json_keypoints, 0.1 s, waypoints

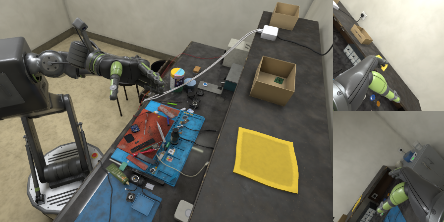R 533 -108 1140, 11 99 0, 99 -11 0, 96, tips 15 -12 123, 21 106 124, 4 106 125, -13 107 122, -28 104 102. L 424 456 1250, 100 5 -7, 5 -100 1, 96, tips 15 12 123, 21 -106 124, 4 -106 125, -13 -107 122, -28 -104 102. Camera 783 390 1578, -62 25 -74, 34 94 3
{"right": {"points": [520.7, -227.0, 1139.8, 475.8, -101.5, 1140.5, 591.1, -113.8, 1140.2], "thumb": [14.9, -12.0, 123.1], "index": [21.1, 105.6, 124.2], "middle": [3.9, 106.3, 125.3], "ring": [-12.6, 106.7, 121.6], "little": [-28.1, 104.3, 102.2]}, "left": {"points": [304.7, 450.1, 1258.8, 427.3, 398.5, 1250.5, 421.1, 514.3, 1249.3], "thumb": [15.0, 12.0, 123.1], "index": [21.1, -105.6, 124.2], "middle": [4.0, -106.2, 125.3], "ring": [-12.6, -106.9, 121.5], "little": [-28.2, -104.4, 102.2]}}

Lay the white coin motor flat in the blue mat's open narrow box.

{"right": {"points": [520.1, -226.6, 1159.7, 475.2, -101.2, 1160.4, 590.6, -113.5, 1160.2]}, "left": {"points": [304.5, 449.7, 1279.2, 427.1, 398.0, 1271.1, 421.0, 513.8, 1270.0]}}
